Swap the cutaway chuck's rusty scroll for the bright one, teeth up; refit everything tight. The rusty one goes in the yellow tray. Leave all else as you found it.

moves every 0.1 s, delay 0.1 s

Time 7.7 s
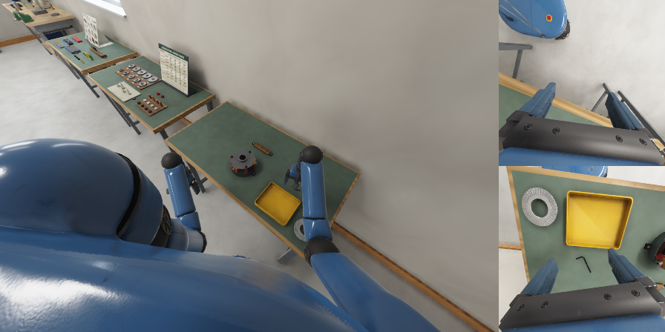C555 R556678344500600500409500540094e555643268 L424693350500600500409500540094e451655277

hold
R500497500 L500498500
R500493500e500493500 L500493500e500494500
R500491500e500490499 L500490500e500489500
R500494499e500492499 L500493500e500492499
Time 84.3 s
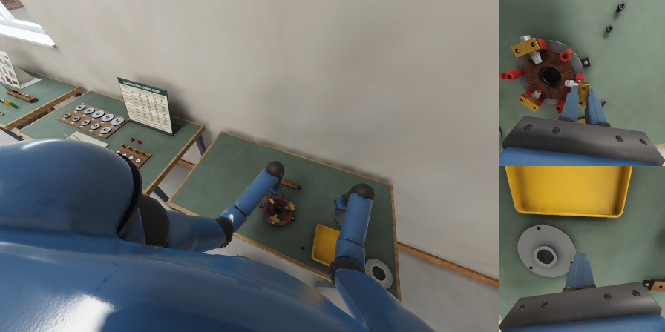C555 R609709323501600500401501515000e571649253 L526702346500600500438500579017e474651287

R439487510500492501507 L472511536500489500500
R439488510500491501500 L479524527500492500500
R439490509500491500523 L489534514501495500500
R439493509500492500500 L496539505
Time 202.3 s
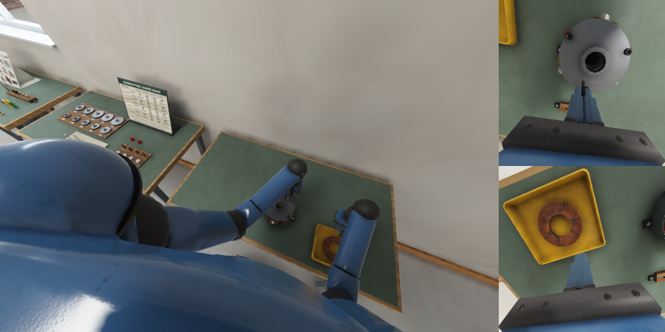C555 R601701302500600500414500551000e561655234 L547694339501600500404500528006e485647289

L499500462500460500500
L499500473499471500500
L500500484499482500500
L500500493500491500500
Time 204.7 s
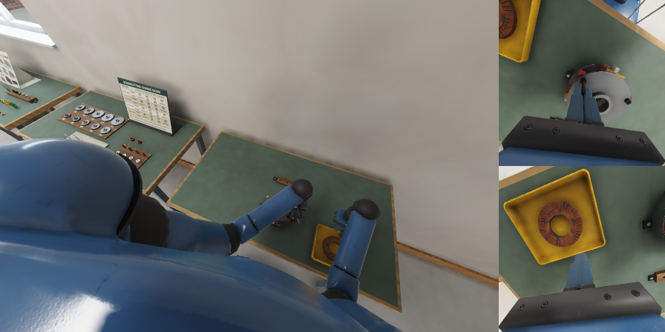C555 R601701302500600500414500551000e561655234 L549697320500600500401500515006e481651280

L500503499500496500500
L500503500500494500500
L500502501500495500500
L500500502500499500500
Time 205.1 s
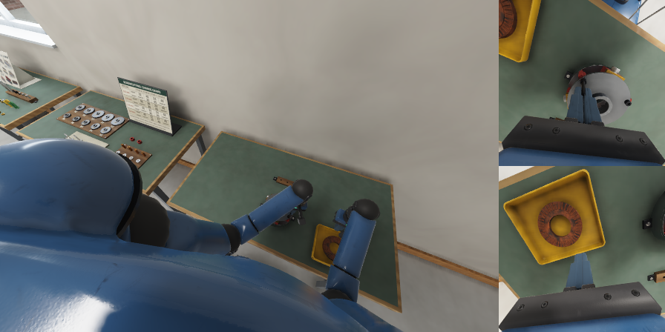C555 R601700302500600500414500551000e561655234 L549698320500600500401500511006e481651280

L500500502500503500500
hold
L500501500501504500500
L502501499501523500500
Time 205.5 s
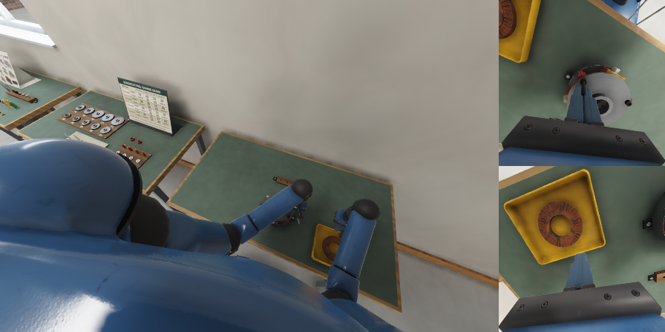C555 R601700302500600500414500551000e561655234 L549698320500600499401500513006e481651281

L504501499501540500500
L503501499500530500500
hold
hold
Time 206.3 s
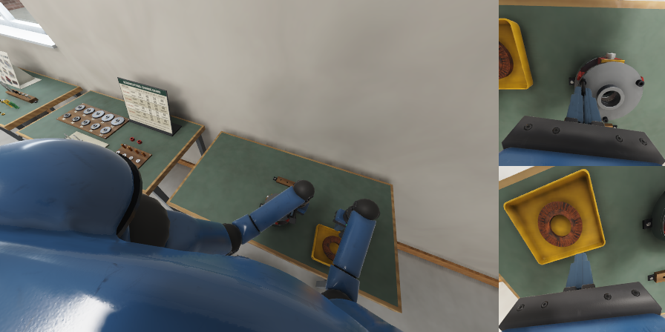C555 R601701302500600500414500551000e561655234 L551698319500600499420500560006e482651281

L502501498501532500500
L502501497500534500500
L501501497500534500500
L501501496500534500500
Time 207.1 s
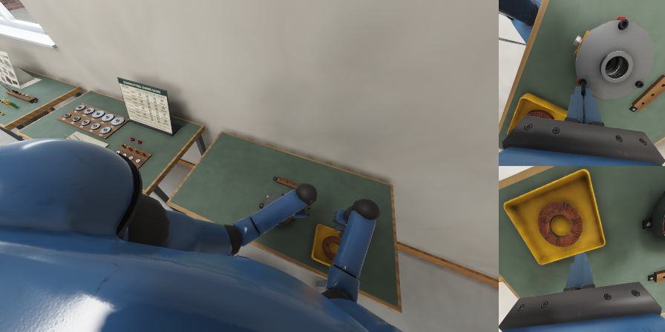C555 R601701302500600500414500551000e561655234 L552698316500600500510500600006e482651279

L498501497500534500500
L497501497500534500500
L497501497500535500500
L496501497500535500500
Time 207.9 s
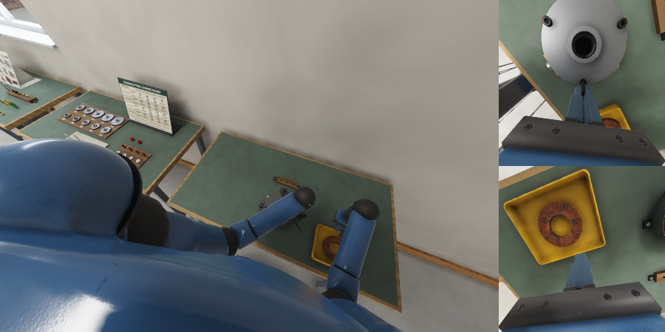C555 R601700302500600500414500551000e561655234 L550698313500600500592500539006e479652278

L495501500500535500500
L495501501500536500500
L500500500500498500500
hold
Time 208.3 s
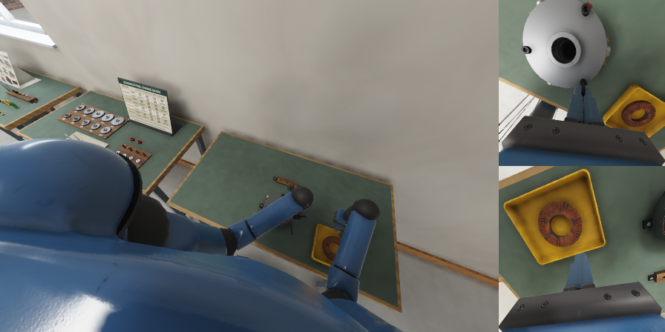C555 R601701302500600500414500551000e561655234 L548698313500600500599500489006e478652277

hold
hold
hold
L498500500500510500500
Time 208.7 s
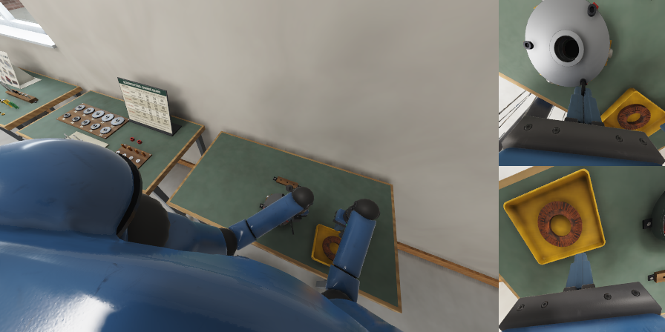C555 R601701302500600500414500551000e561655234 L548698313500600500600500503006e478652277

L497500500500520500500
L497500501501523500500
L497500501501523500500
L497500501500516500500
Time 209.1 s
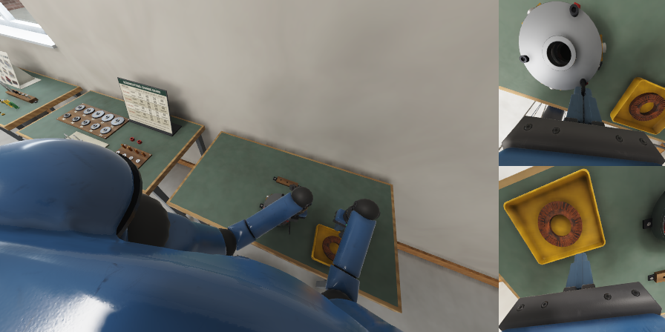C555 R601701302500600500414500551000e561655234 L547698313500600500597500476007e477652277

hold
hold
hold
L499500500500496500500
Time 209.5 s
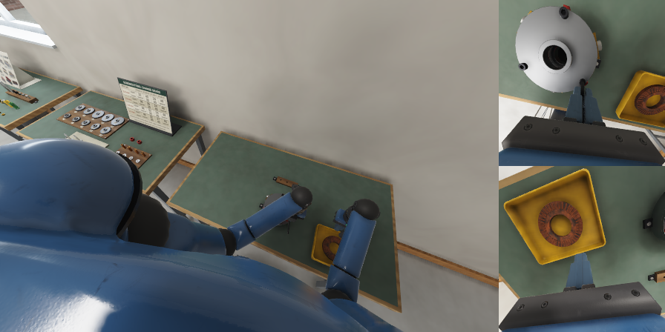C555 R601701302499600500414499551000e561655234 L547698313500600500595500468008e477653277

L499500500500491500500
L500500500500489500500
L500499499500489500500
L500493499500493500500
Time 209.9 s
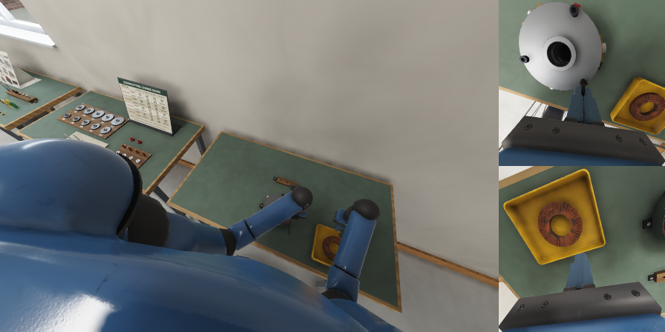C555 R601701302500600500414500551000e561655234 L548698313500600500598500482006e477652277

L501487500500497500500
L506487501495494498500
L512490502490486495500
L520495505483476493500
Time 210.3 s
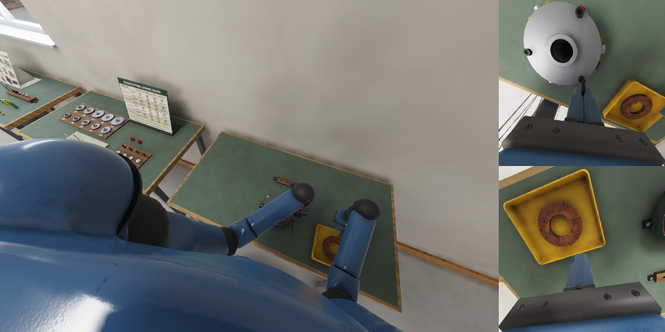C555 R601700302500600500414500551000e561655234 L550694313503600495600497493006e479652278

L527497508477469491500
L529494512473465491500
R500500502 L527491515472463492500
R499498507502500499500 L525491518471462493500
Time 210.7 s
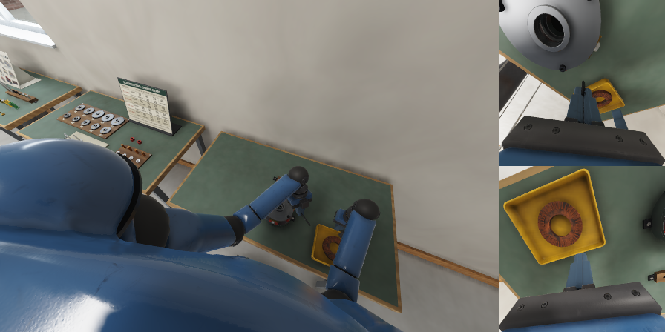C555 R601701302500600500414500551000e561655234 L561692317524591466590492543006e484649287

R497494515506499499500 L522491522470462494500
R494490529511499498500 L519491528470463495500
R492486543515499497512 L516493533469464496500
R489482549517498497500 L513494538468465496500
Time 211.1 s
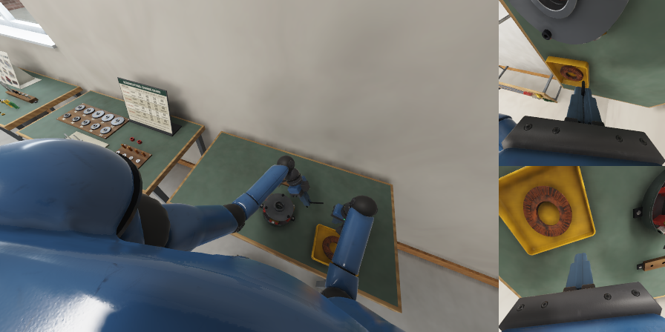C555 R600697312502599512413496549000e561655235 L571688328555568451552518584006e485645296

R487479550518498498524 L509495543468466496500
R484476549519499499500 L505496545469468496500
R481473547519499499500 L501497543471472496500
R478470546520498500500 L499498532479480497500
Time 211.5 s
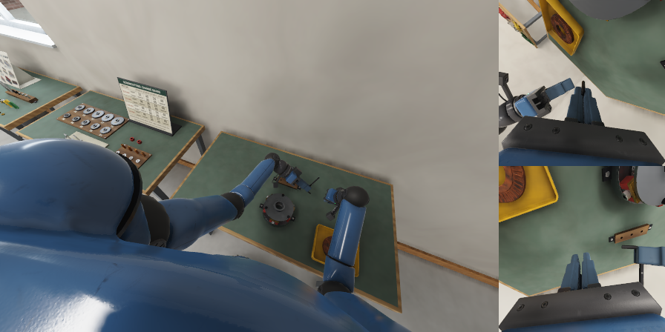C555 R593688334505592539412486545016e561654239 L574686347582541459511558580006e483642305

R477467545520498502500 L499499520488487499500
R476467540518498503500 L500500509494494500500
R477470534516499503500
R483478524512499502500
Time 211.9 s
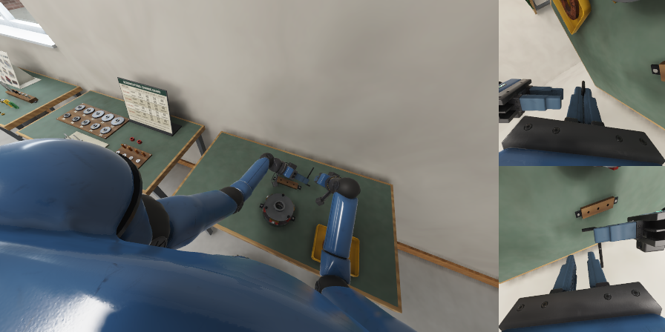C555 R583674353501578563411472537024e561653243 L574685355588533467500572570006e483639310

R490486514508499501500 L500500499501500500500
R495493506
R498498501501500501500
hold
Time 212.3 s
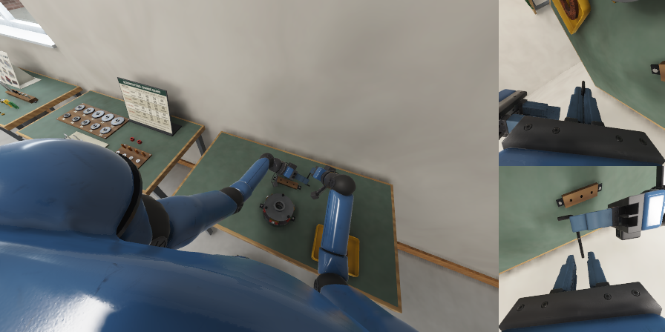C555 R579669359500571570411467533024e560653244 L574685355588533467500571570006e483640310

hold
R501504504
R501508508
R500511512
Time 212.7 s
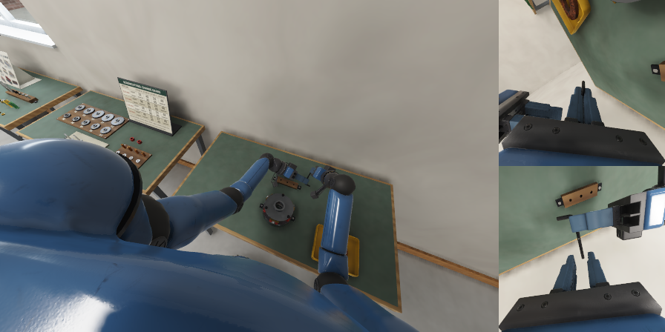C555 R579670360499571570412467533024e560653245 L574685355588533467500571570006e483640310

R500513514500501501500
R500511511
R500508507
R500503503
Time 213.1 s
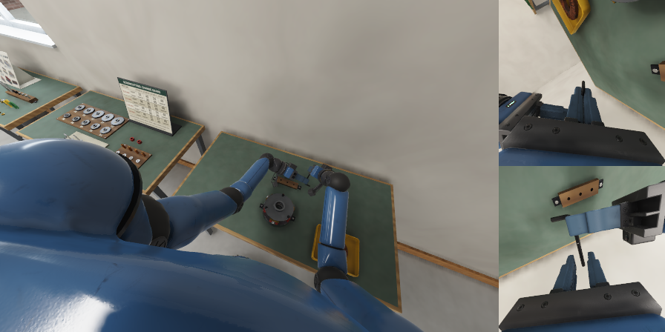C555 R579675365499571570412466534024e561652248 L574686355588533467500571570006e483640310

hold
hold
R500500500501500500476
hold
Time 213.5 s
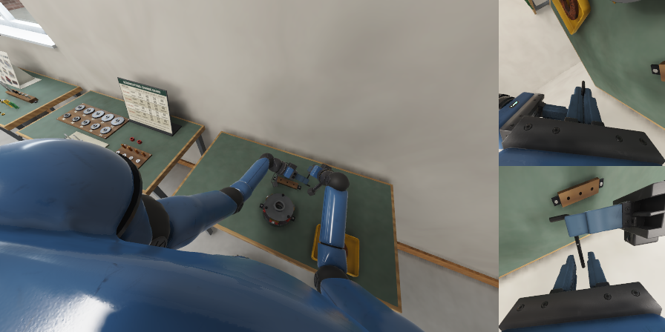C555 R579675366499571570412466534024e561651249 L574685355588533467500571570006e483640310

hold
hold
hold
hold
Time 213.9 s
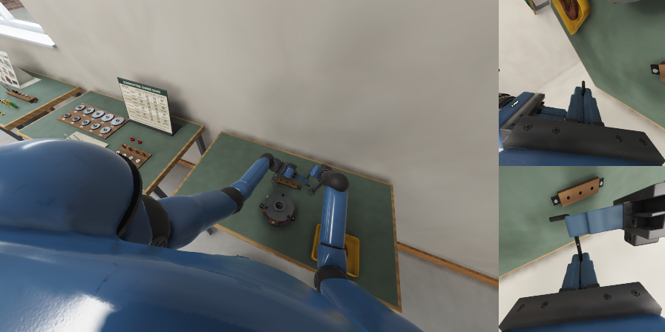C555 R579676366499571571412466533006e561651249 L574686355588533467500571570006e483639310

hold
hold
L500499500500499499500
hold
R499499500
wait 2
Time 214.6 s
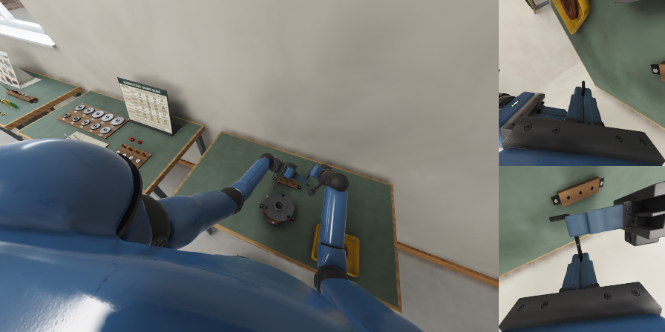C555 R579676366499571571412466533006e561651249 L574685355589533467500571570006e483640310

L500500500
hold
L500500500500500500516
hold
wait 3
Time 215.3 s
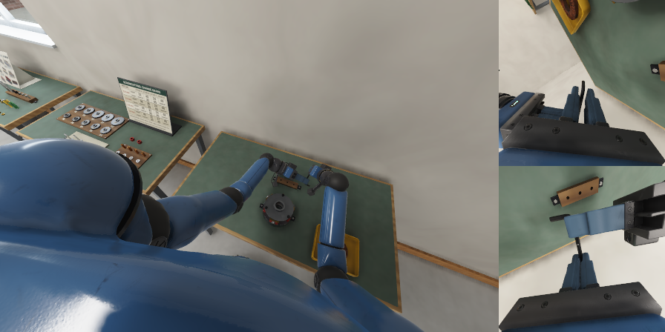C555 R579676366499571571412466533006e561651249 L574685355588533467500571570021e483640310

hold
L499499500
L493497502
L485495504
L474497506500500503500
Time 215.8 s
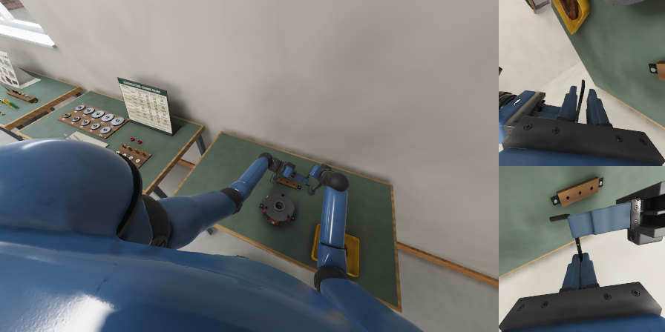C555 R579676366499571571412465533006e561651249 L572685356589533467500571570022e482640309

L464501507500500508500
L454513504500499517500
R500500499499500499500 L446522501501497525500
R505504498497499498500 L440519501501494529500
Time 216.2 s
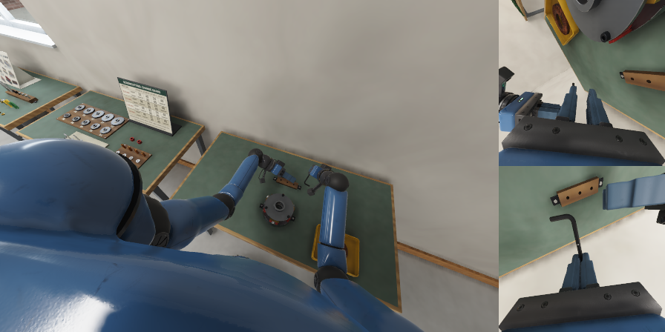C555 R579676366499571571412466534006e561651249 L554688358581549469485569571022e475644306

R511510496495498497500 L437511503500491530500
R520520493491496494500 L435507503500488529500
R529530490487493491500 L434506503500486528500
R536535485484491490500 L435509503500484527500
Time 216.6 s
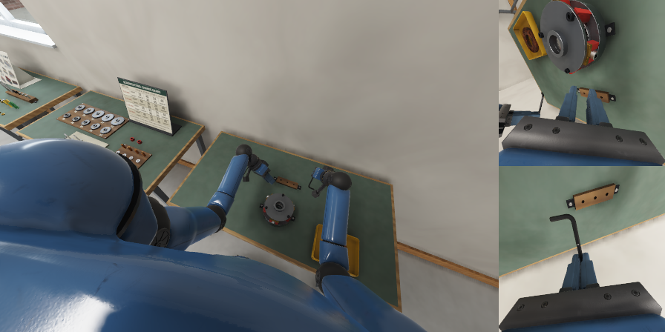C555 R586682364501578562408476532006e563651251 L526693359556580480447554565022e467649297

R540537480481490490500 L436513502501482526500
R540535475480489491500 L437518500502481524500
R539533470480488493500 L438521498502481523500
R537530466479486495500 L441513495502480522500
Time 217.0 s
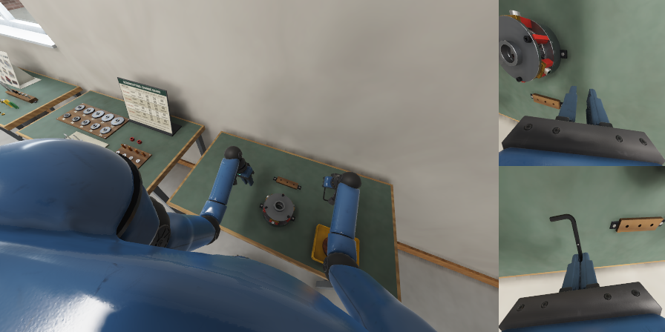C555 R603699354505592538402497520006e568647257 L497699360527596493415527546022e462653288

R536527463479485497500 L446501494502480520500
R533525460480486500500 L460497495502485514500
R528525461481487502500 L476497496501491509500
R518528473487490501500 L489498498500496505500
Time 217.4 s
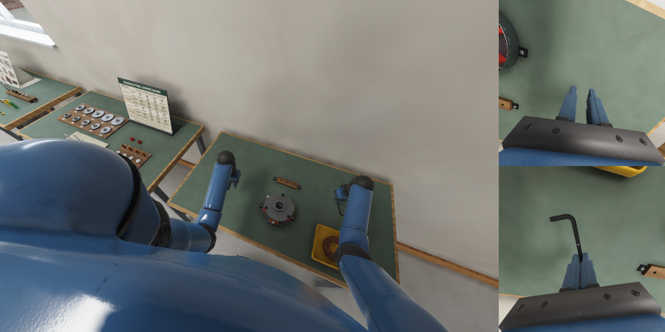C555 R619711337501600509400501498006e577643263 L477701358503600500403503523022e459654281

R508532488494495500500 L497499500500499502500
R502527496 L499500500
R500518499500500500500
R500511500
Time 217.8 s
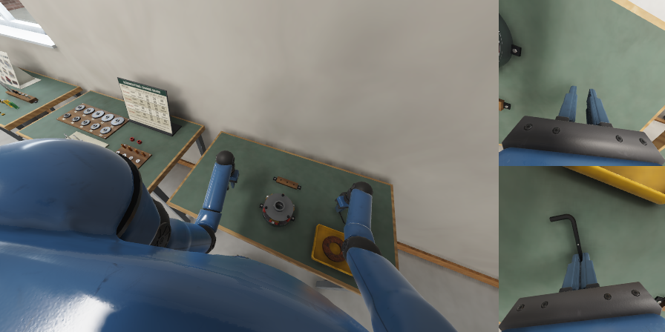C555 R622724331500600500400500490006e582639267 L475700358500600500402500521022e459654280

R500507500500500500514
R500504500
hold
hold
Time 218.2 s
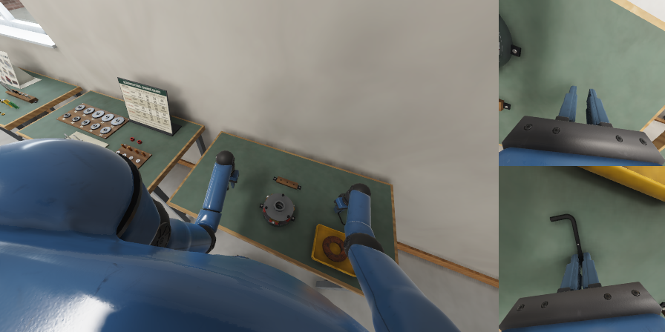C555 R622727332500600500400500490016e583637269 L475700358500600500402500521022e459655280

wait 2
L500500500
hold
R500498500
R500494500
R500488500
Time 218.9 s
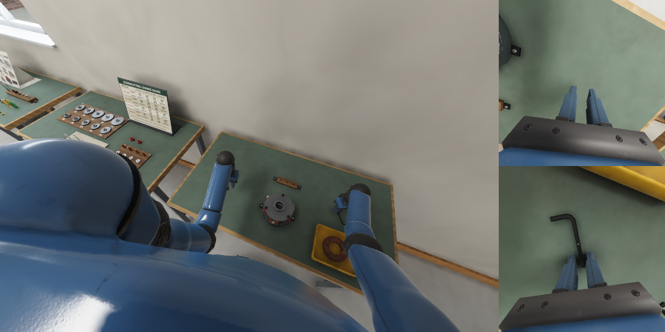C555 R622726332500600500400500490020e583637269 L475700358500600500402500521022e459654280

R500477500
R499469499
R499466499
R500467499
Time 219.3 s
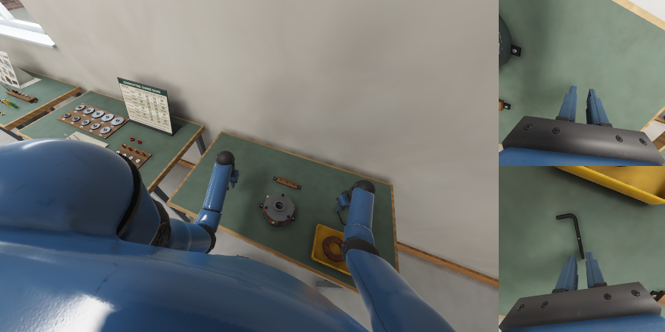C555 R622717332500600500400500490020e581640265 L475700358500600500402500521022e459654280

R500474500
R500484500
R500493500
hold
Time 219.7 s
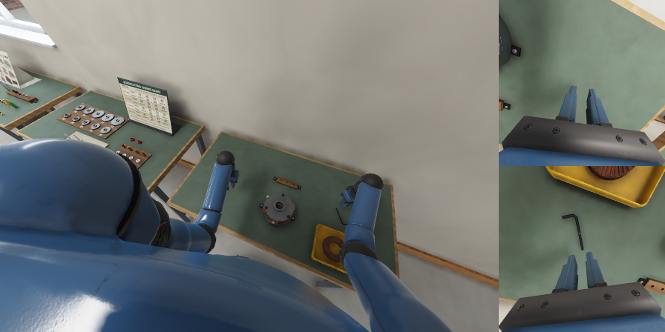C555 R622706332500600500400500490020e580641264 L475700358500600500402500521022e459654281

hold
hold
hold
hold
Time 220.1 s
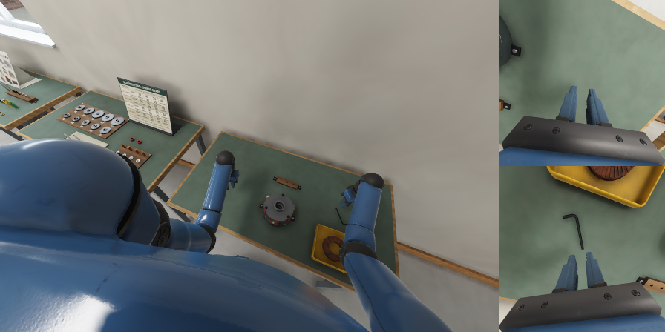C555 R622705332500600500400500490020e580641264 L475700358500600500402500521022e459654280

hold
hold
hold
hold
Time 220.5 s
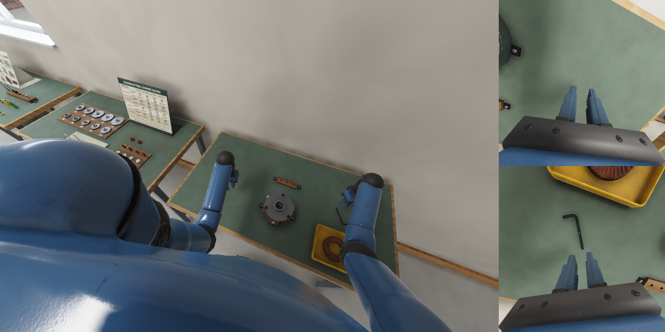C555 R622705332500600500400500490020e580641264 L475700358500600500402500521022e459654280

done
